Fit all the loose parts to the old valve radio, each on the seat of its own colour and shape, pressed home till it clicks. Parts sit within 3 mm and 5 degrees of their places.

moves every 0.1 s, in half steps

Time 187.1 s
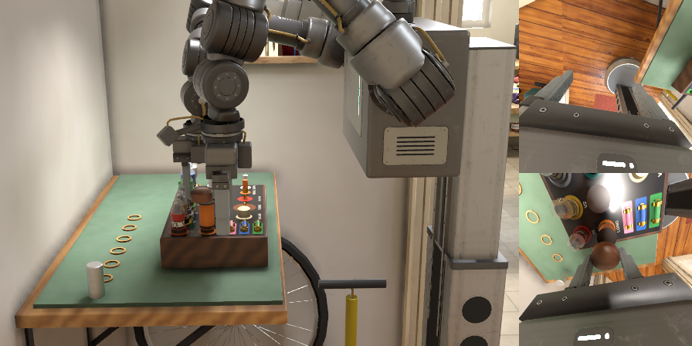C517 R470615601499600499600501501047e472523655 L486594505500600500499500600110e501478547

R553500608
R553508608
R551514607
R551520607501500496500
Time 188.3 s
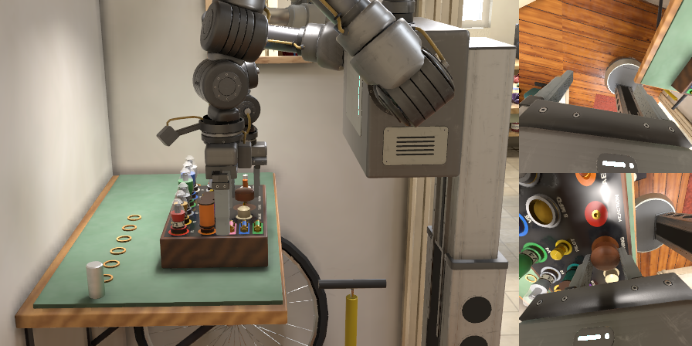C517 R490631644500600501600500501047e476536696 L486594505500600500499500600110e501478547

hold
hold
hold
hold
hold
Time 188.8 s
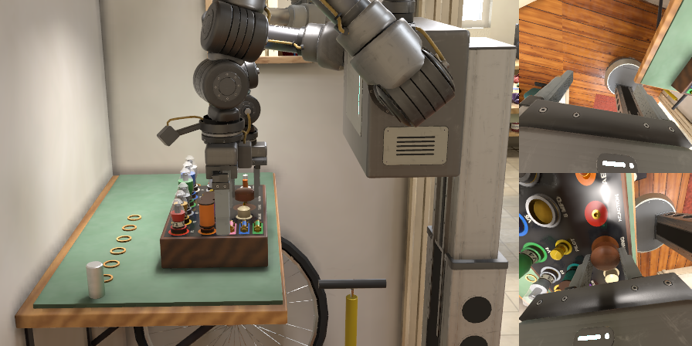C517 R490631644500600500600500501047e476536696 L486594505500600500499500600110e501478547

R501502498
R499508497
R498514499
R500514500
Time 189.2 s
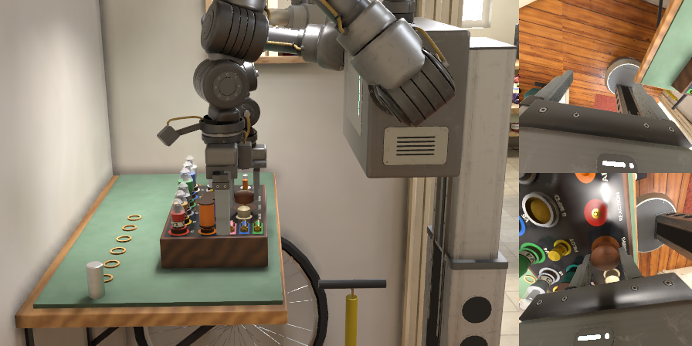C517 R490632643500600500600500501047e476537696 L486594505500600500499500600110e501478547

R500514500
R500514500
R500514500
R500514500
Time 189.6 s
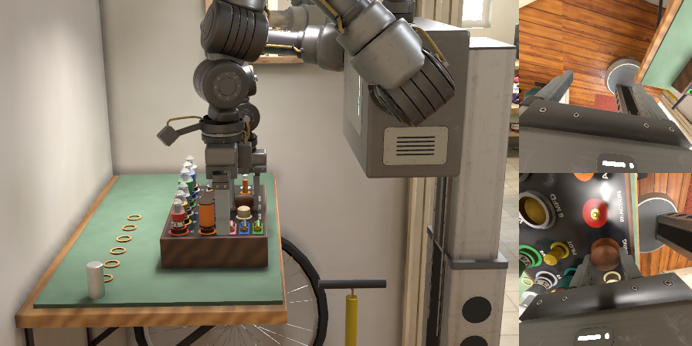C517 R490635643500600500600500501047e476540696 L486594505500600500499500600110e501478547

R500514500
R500516500
R500518500
R500522500
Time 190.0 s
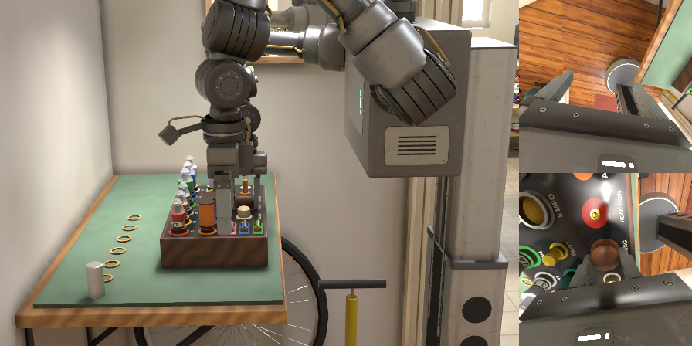C517 R490636643499600500600501501047e476541696 L487594505500600500499500600110e501478547

R500524500
hold
hold
hold
R497500501
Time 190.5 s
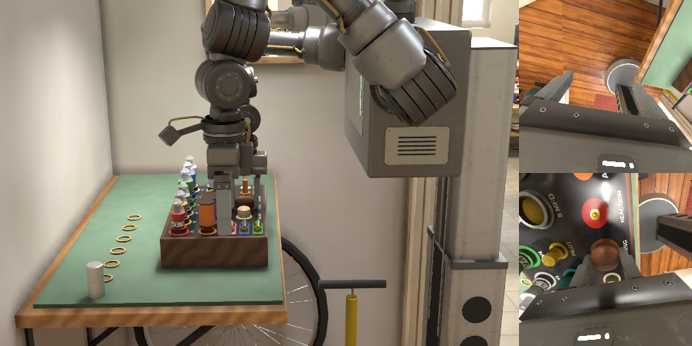C517 R490636643500600501600500501047e476541696 L487594505500600500499500600110e501478547

R500498500498500499513
hold
hold
hold
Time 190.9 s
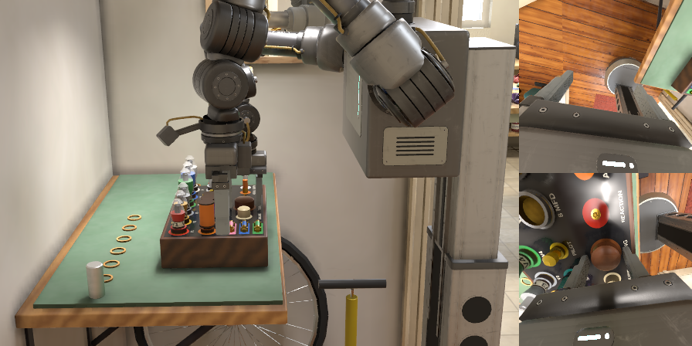C517 R490636643500600500600500501060e476541696 L486594505500600500499500600110e501478547

hold
hold
hold
R500482500
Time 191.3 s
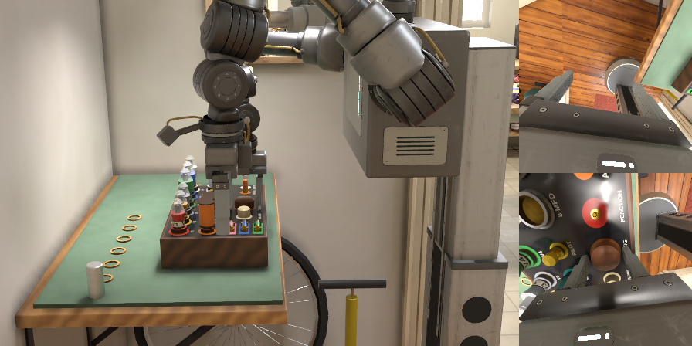C517 R490636643500600500600500501060e476541696 L486594505500600500499500600110e501478547

R499460502
R499438508
R497428520500500500490e522430526
R486430548e542418554
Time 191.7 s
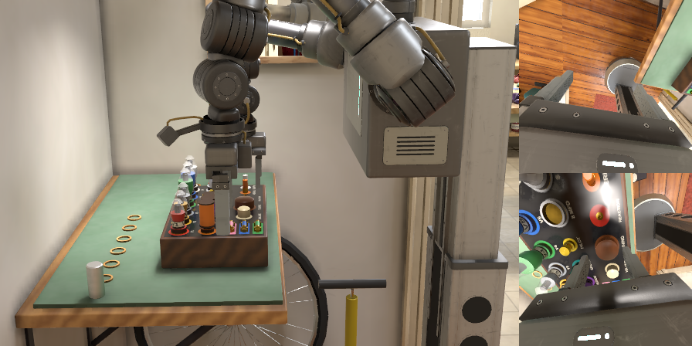C517 R489623646500600500600500501059e478531699 L486594505500600500499500600110e501478547

R480444576e559432580
R473466599e571468600
R472482609
R470492613
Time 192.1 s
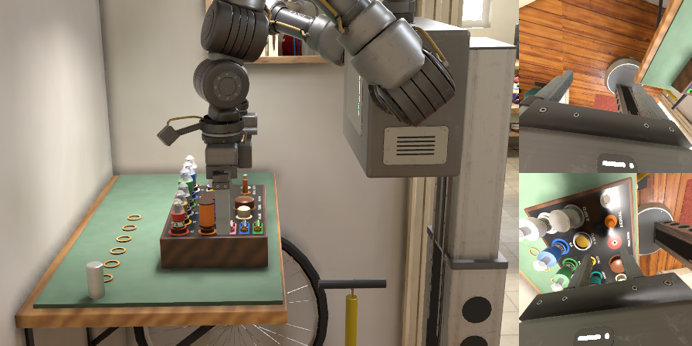C517 R484616666500600499600500501050e492523718 L486594505500600500499500600110e501478547

R469498615
R468500614
R469502615e571512561
R470502613e564512550
